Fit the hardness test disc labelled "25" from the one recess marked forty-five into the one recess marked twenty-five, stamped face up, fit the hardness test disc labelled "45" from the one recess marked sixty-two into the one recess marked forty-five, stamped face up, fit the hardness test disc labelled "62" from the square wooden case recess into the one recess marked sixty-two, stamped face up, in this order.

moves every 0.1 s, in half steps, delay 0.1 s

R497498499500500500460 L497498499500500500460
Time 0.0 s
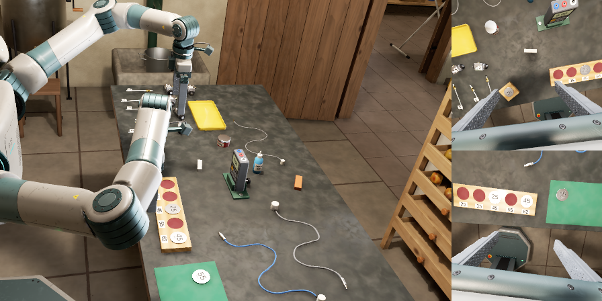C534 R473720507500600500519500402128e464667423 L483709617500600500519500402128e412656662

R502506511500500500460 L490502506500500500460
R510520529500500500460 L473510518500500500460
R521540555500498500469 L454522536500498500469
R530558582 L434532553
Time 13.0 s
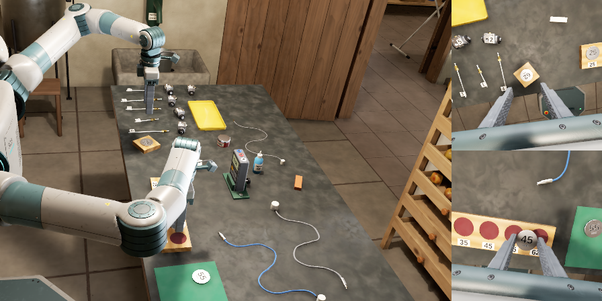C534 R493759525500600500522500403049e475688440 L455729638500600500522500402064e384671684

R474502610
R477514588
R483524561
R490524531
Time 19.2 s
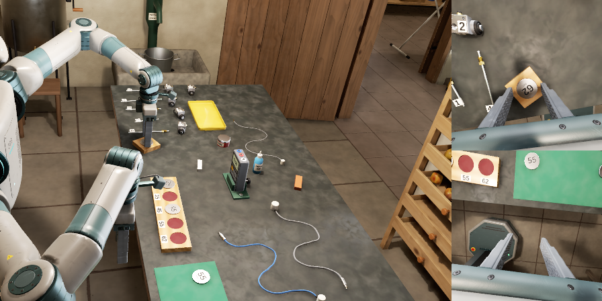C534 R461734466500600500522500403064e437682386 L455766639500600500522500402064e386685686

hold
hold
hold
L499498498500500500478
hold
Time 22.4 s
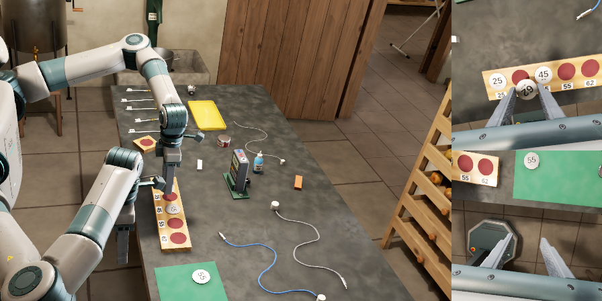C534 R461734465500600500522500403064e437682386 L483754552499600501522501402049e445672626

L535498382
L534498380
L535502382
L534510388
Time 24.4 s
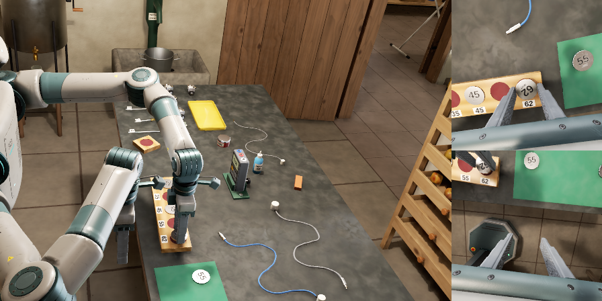C534 R461734465500600500522500403064e437682386 L496764515500600500522500402049e455681588

hold
L497504502
L494510501
L494512501
L497510502
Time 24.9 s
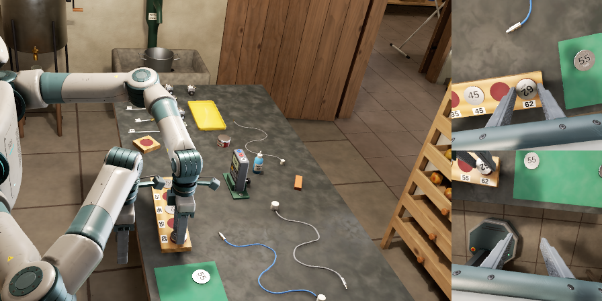C534 R461734465500600500522500403064e437682386 L495765515500600500522500402049e455682588

L497508502
hold
L497502502
hold
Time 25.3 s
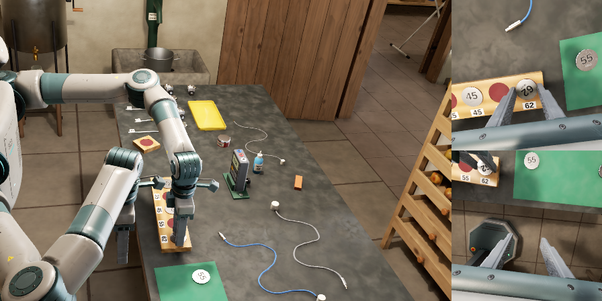C534 R461734465500600500522500403064e437682386 L495767515500600500522500402049e455683589

hold
hold
L498498501500500500515
hold
hold
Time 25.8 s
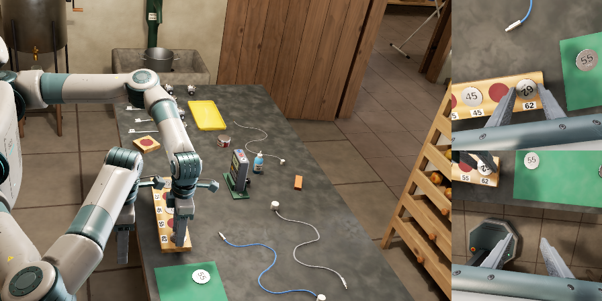C534 R461734465500600500522500403064e437682386 L495767515500600500522500402064e455683589

hold
L497490502
L497476502
L498448501
L498416501
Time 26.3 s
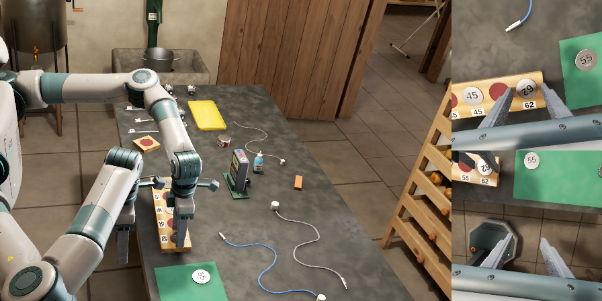C534 R461734465500600500522500403064e437682386 L495766515500600500522500402064e455682589

L498390501
L497376502
L497382502
L497400502
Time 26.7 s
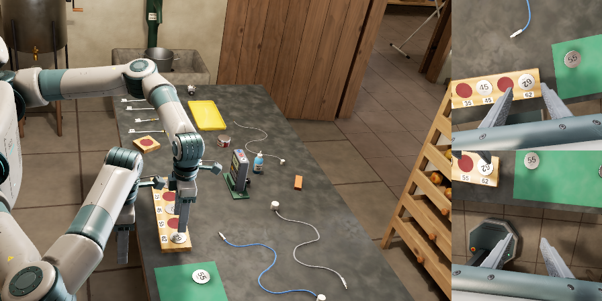C534 R461734465500600500522500403064e437682386 L495748515500600500522500402064e453673589

L497432502
L498464501
hold
hold
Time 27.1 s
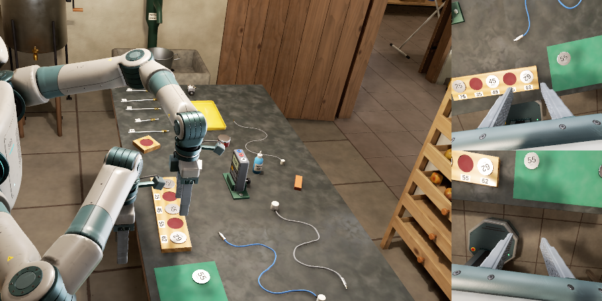C534 R461734465500600500522500403064e438682386 L495734515500600500522500402064e451666588

hold
hold
hold
hold
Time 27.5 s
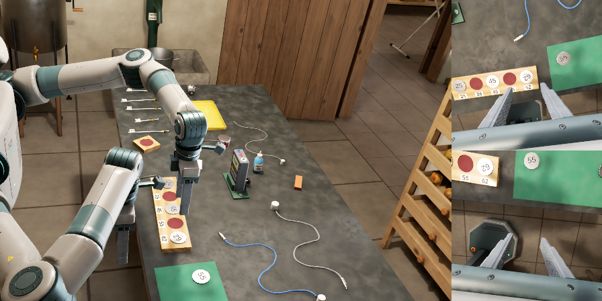C534 R461734465500600500522500403064e438682386 L495734515500600500522500402064e451666588

hold
hold
hold
hold
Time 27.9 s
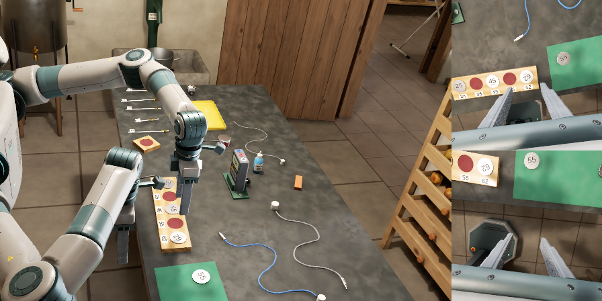C534 R461734465500600500522500403064e438682386 L495734515500600500522500402064e451666588

done
